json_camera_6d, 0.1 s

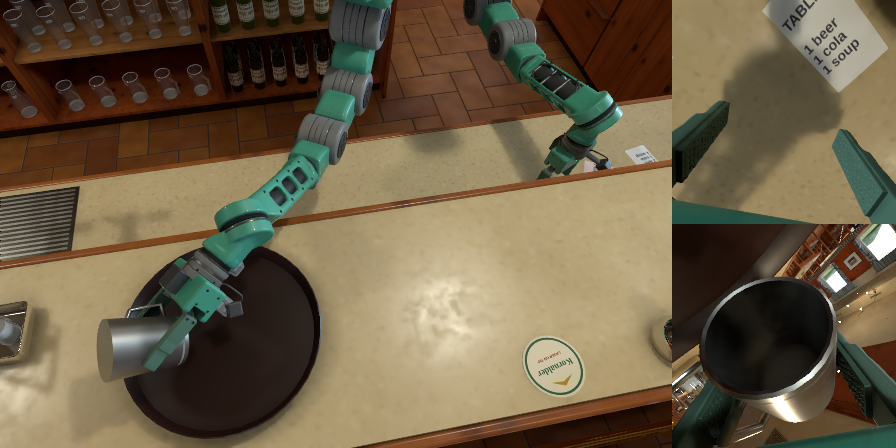R -295 188 697, -60 77 -22, 62 27 -74, 80. L 566 -115 1207, 0 51 86, -83 48 -29, 104. Base. Camera 1029, 0 -51 -86
{"right": {"position": [-0.295, 0.188, 0.697], "rotation": [0.504, 0.582, 0.638, 0.617, 0.274, -0.738], "gripper": 0.080}, "left": {"position": [0.566, -0.115, 1.207], "rotation": [0.562, 0.709, -0.427, -0.827, 0.482, -0.288], "gripper": 0.104}, "base": [0.000, 0.000, 0.000]}

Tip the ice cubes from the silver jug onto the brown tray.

{"right": {"position": [-0.292, 0.183, 0.689], "rotation": [0.566, 0.502, 0.654, 0.581, 0.320, -0.749], "gripper": 0.070}, "left": {"position": [0.566, -0.114, 1.206], "rotation": [0.562, 0.709, -0.427, -0.827, 0.482, -0.288], "gripper": 0.104}, "base": [0.000, 0.000, 0.000]}
